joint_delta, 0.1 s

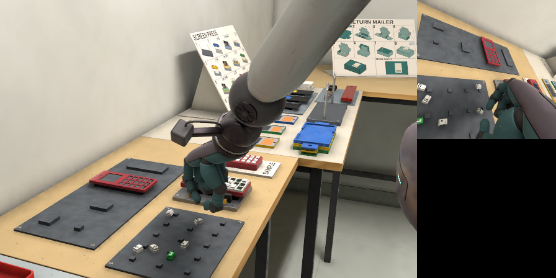R joints -68 50 -51 126 38 4 32, 446 72 42, -1 -1 -100, 81 -59 0, 7, tips 18 31 107, 18 63 108, 7 43 74, -10 40 66, -22 39 60. Torso joints 684. Base. Camera 195 695 385, 35 -88 -31, -93 -37 1

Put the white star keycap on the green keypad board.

R617413658510381365399501t500499500i500499500m500500499r500500499l500500500 B500500500
